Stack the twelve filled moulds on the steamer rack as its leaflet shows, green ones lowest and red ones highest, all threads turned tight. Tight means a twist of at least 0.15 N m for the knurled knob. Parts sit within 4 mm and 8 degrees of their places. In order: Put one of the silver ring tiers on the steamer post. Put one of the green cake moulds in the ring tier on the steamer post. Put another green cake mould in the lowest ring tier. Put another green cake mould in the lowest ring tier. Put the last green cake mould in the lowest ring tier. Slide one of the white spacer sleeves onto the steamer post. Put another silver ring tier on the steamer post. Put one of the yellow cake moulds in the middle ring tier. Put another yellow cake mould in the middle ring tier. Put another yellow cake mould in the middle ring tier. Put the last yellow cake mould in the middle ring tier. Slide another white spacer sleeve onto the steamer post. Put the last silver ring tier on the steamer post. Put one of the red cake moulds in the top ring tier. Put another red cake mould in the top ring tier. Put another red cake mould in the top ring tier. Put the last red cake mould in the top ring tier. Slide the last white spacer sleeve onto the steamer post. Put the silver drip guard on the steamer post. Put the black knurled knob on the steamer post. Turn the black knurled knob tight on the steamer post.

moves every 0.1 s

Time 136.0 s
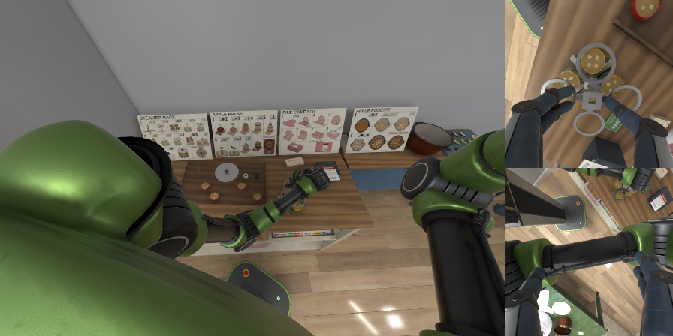C555 R574553252500600500555500583126t500425646i512574647m488574647e597578291 L555694350500600500460500592046t500532645i512469647m488469647e489652289 E533554

L500516499
L499517499
L499520499
L499523499
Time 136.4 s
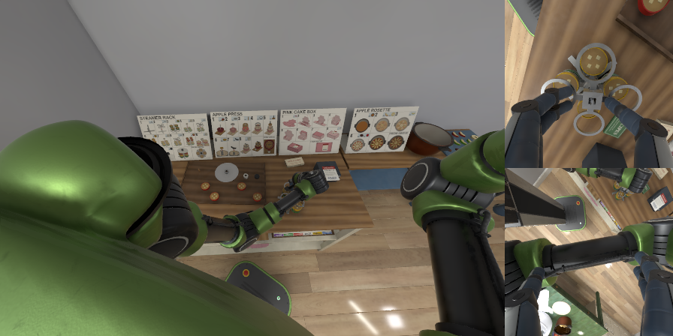C555 R574553252500600500555500583126t500425646i512574647m488574647e597578291 L555700350499600500460500592046t500532645i512469647m488469647e489652289 E533554

L498522499
L498518499
L498511499t500492498i500506499m500506499
Lt500500499i500499500m500499500
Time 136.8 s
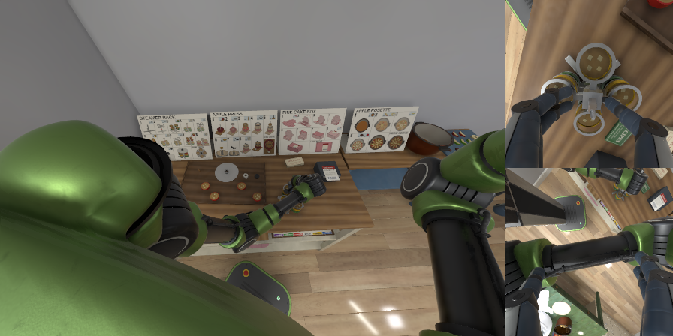C555 R574553252500600500555500583126t500425646i512574647m488574647e597578291 L555706350500600500460500592046t500532645i512469647m488469647e488652288 E533554

Lt500506500i500494500m500494500
Lt500507501i500493500m500493500
Lt500507501
Li500498500
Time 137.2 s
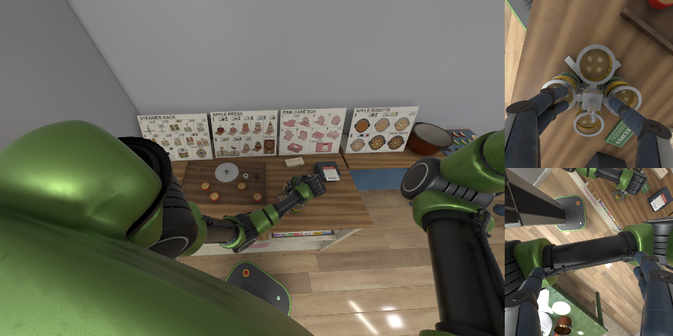C555 R574553252500600500555500583126t500425646i512574647m488574647e597578291 L555706350499600500460500592059t500539646i512462647m488463647e489652288 E533554

L500499500t500501500m500499500
hold
hold
hold
L499493499
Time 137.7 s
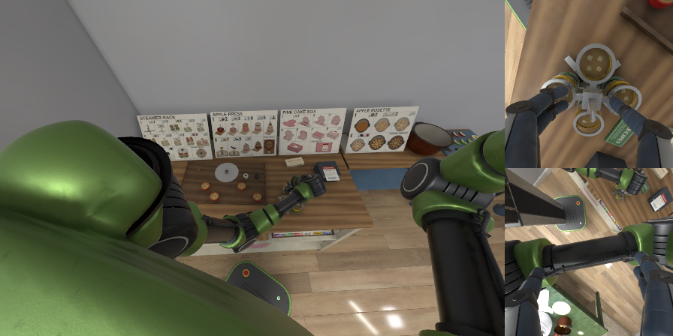C555 R574553252500600500555500583126t500425646i512574647m488574647e597578291 L555706350499600500460500592060t500539646i512463647m488463647e489652288 E533554

L497486499500500499500
L485479499500503499500
L470478500500505499500
L452487502500508500500t500496500i500503500m500503500
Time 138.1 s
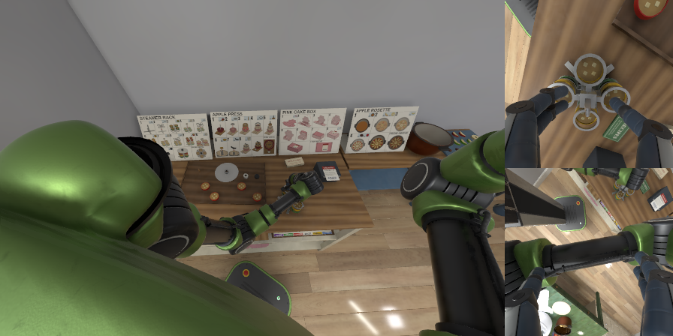C555 R574553252500600500555500583126t500425646i512574647m488574647e597578291 L550700350500600500463500593059t500539646i512463647m488463647e485654287 E533554

L440498504500509500500t500498500i500501500m500501500
L433508507500510500500t500496499i500503499m500503499
L432512510500510500500t500500499i500500499m500500499
L432513514500509500500t500501500i500499500m500499500
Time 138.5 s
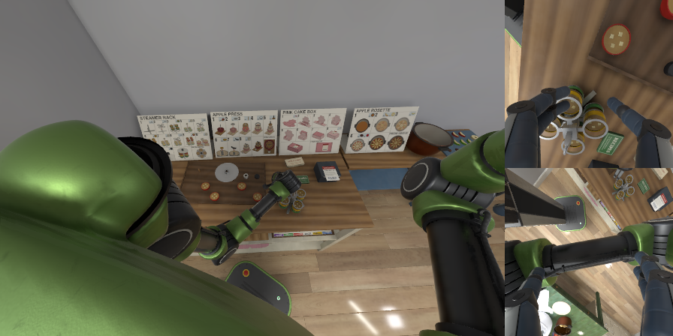C555 R574553252500600500555500583126t500425646i512574647m488574647e597578291 L529702353501600499474501597054t500536645i512465646m488465646e471658280 E533554

L433513517501508500500i500499500
L434513520501506500500m500499501
L435513522501506500500
L436513525501505500500
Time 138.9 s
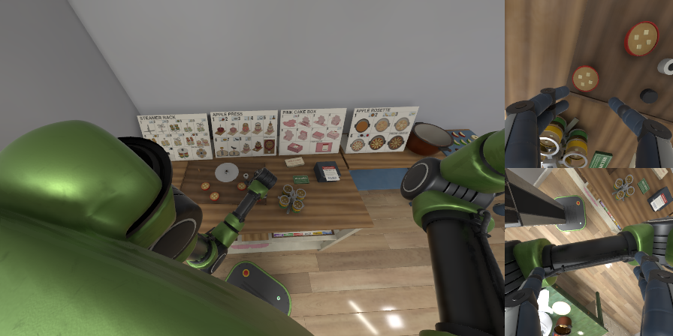C555 R574553252500600500555500583126t500425646i512574647m488574647e597578291 L508707360501600499481501598057t500537646i512464646m488463647e462659273 E533554

L437513528501505501500m500501500
L441512530501505501500
L447511530501505501500
L459509525
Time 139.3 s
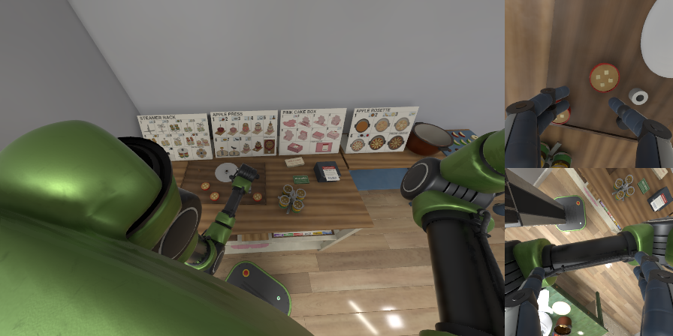C555 R574553252500600500555500583126t500425646i512574647m488574647e598578291 L492711369501600499486501599056t500537646i512464646m488464647e460659272 E533554

L471506518501502500500
L483503510
hold
hold
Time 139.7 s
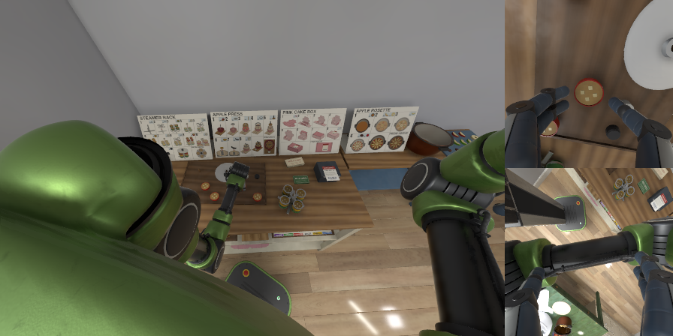C555 R574553252500600500555500583126t500425646i512574647m488574647e597578291 L484712374501600500488500599056t500537646i512464646m488464647e460659273 E533554

hold
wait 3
L501499499
hold
L501499499500501500500
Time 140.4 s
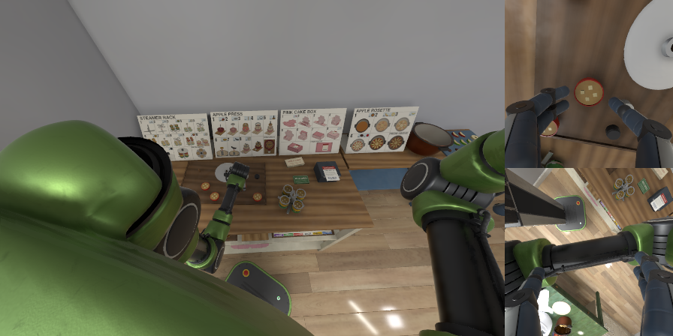C555 R574553252500600500555500583126t500425646i512574647m488574647e597578291 L484712374501600500488500599056t500537646i512464646m488464647e460659273 E533554

hold
hold
hold
L499503499
L499507500
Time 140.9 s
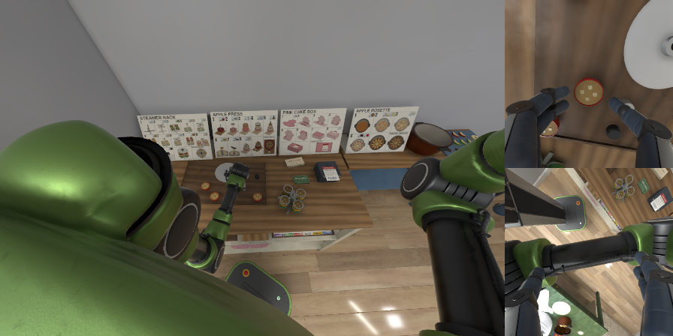C555 R574553252500600500555500583126t500425646i512574647m488574647e597578291 L484713374501600500489500599056t500537646i512464646m488464647e460659273 E533554

L499514500
L499518500500499501500
L499518499
L499514499
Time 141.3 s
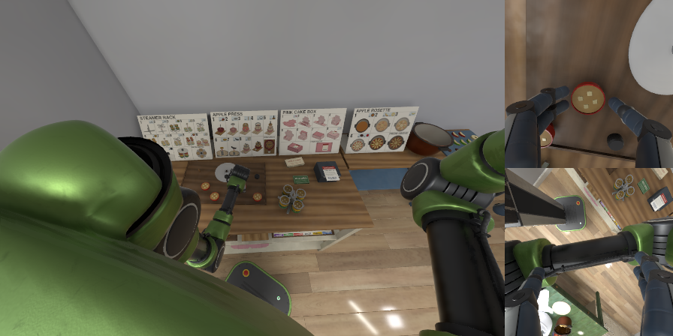C555 R574553252500600500555500583126t500425646i512574647m488574647e597578291 L484718374500600500488500599056t500537646i512464646m488464647e461659274 E533554

hold
hold
L500501499
Lt500496500i500504501m500504500
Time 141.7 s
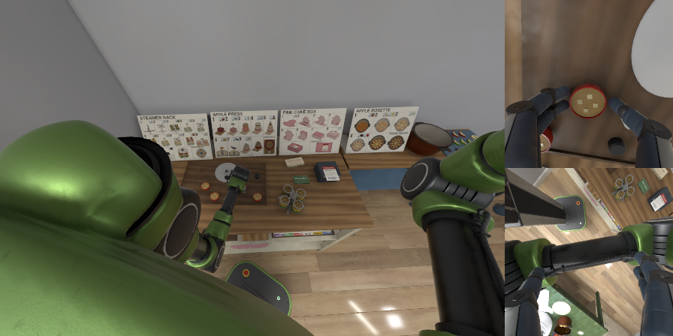C555 R574553252500600500555500583126t500425646i512574647m488574647e597578291 L484720374500600500488500599056t500537646i512464646m488464647e461659274 E533554

Lt500489500i500511501m500511500
Lt500496499i500503500m500503499
Lt500498500i500502500m500503500
Lt500496499i500503499m500503499
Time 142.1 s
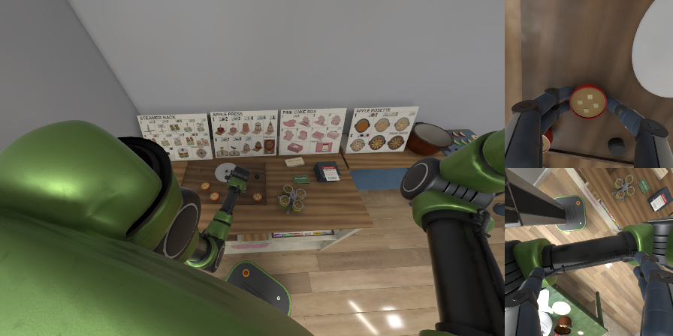C555 R574553252500600500555500583126t500425646i512574647m488574647e597578291 L484720374500600500488500599045t500532645i512470647m488469647e461659274 E533554

Lt500490498i500508498m500508498
Lt500486497i500511498m500511498
Lt500486497i500511498m500511498
L499498499t500487497
L499492499
L502484497
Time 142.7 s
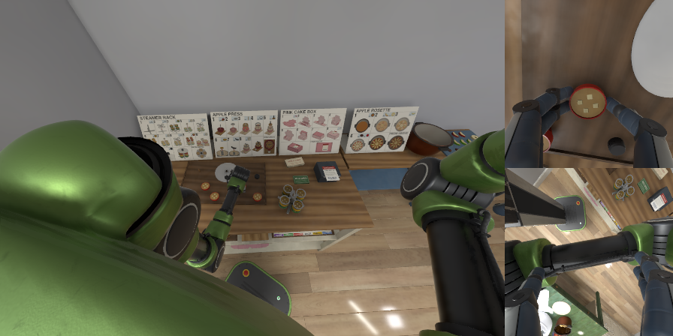C555 R574553252500600500555500583126t500425646i512574647m488574647e597578291 L484720374500600500488500599043t500530645i512470647m488470646e460659274 E533554

L512474490500502500500
L525467480500504500500
L538467470500506500500
L548470464500508500500
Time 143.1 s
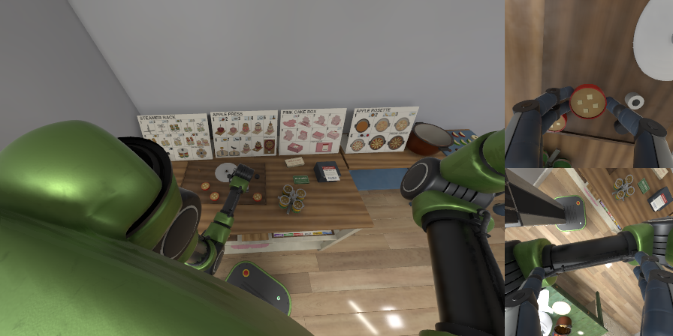C555 R574553252500600500555500583126t500425646i512574647m488574647e598578290 L490711369500600500492500600043t500530645i512470647m488470646e460659271 E533554

L554474462500509500500
L558476462500510499500
L561477464499510499500
L562478466499510499500
